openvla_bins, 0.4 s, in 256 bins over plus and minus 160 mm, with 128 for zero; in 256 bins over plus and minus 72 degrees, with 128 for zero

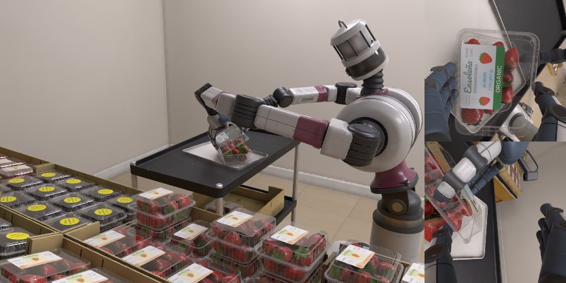R 101 -105 1707, -92 39 -6, -39 -92 -1, 126, tips 0 -75 145, 23 74 146, 0 74 146, -23 74 147. L 66 -25 1646, 39 67 63, 86 -51 1, 114, tips 0 66 146, 23 -65 147, 0 -65 147, -23 -66 147. Camera 1436, -1 -95 -30

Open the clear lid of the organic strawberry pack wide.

127 128 128 128 128 128 255 128 128 128 128 128 128 128 128 128 128 128 128 128 129 128 128 128 128 245 128 154 126 128 111 126 128 109 126 128 112 126
